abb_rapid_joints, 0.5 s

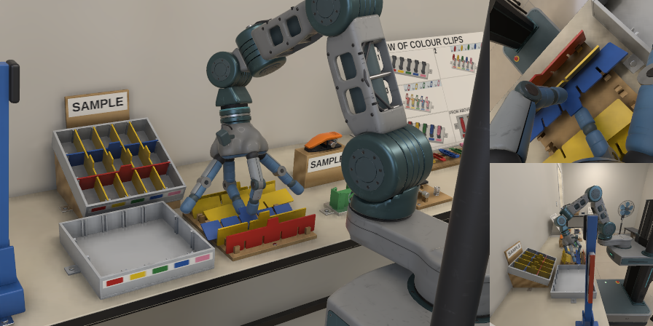R joints -10 -2 19 112 -22 69 31, 465 141 58, -39 5 -92, 92 -1 -39, 22, tips 0 -21 157, 124 0 138, 0 20 158, -124 0 138. Torso joints 510. Camera -513 776 636, 78 -50 -39, -52 -85 5
MoveAbsJ [-9.5,-2.1,19.4,112.1,-21.6,69.1,31.4], vmax, fine, tool0;
g_MoveTo 22.0;
Set_thumb [0.0,-20.6,157.3];
Set_index [124.2,0.0,138.0];
Set_middle [0.0,20.4,157.8];
Set_ring [-124.3,0.0,137.8];
Set_torso [510.4];

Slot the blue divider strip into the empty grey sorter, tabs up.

MoveAbsJ [-8.5,-8.1,13.2,116.5,-15.9,69.0,30.8], vmax, fine, tool0;
g_MoveTo 22.7;
Set_thumb [0.0,-20.9,157.8];
Set_index [124.3,0.0,138.3];
Set_middle [0.0,21.1,157.5];
Set_ring [-124.9,0.0,138.1];
